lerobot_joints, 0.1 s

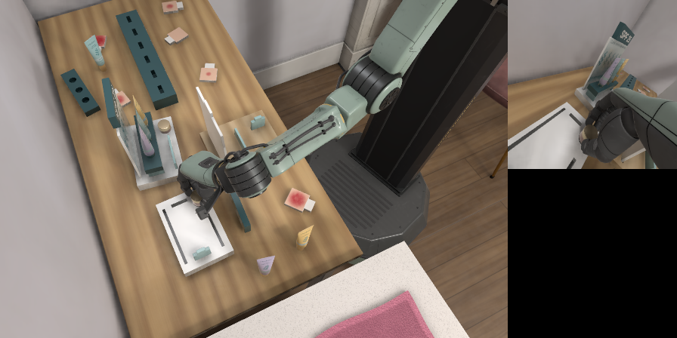R joints 2 24 73 -38 -89 89, 671 -153 61, 14 -3 -99, -2 -100 3, 25, tips 19 33 149, 31 77 150, 8 77 150, -13 51 67. Torso joints 717. Base. Camera 852 240 934, -33 -35 -88, -74 68 0
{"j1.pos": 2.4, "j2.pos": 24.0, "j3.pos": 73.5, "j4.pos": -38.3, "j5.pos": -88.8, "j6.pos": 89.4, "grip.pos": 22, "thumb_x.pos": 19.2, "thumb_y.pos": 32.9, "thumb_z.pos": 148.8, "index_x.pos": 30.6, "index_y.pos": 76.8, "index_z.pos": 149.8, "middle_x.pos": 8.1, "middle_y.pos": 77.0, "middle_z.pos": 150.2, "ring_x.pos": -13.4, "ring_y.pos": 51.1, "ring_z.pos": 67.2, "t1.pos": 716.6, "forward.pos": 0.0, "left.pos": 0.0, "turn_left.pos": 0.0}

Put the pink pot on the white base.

{"j1.pos": 2.4, "j2.pos": 24.1, "j3.pos": 72.8, "j4.pos": -38.4, "j5.pos": -88.3, "j6.pos": 89.9, "grip.pos": 9, "thumb_x.pos": 20.5, "thumb_y.pos": 44.8, "thumb_z.pos": 146.1, "index_x.pos": 29.7, "index_y.pos": 71.5, "index_z.pos": 148.6, "middle_x.pos": 7.9, "middle_y.pos": 70.5, "middle_z.pos": 148.0, "ring_x.pos": -13.4, "ring_y.pos": 51.2, "ring_z.pos": 67.1, "t1.pos": 716.6, "forward.pos": 0.0, "left.pos": 0.0, "turn_left.pos": 0.0}
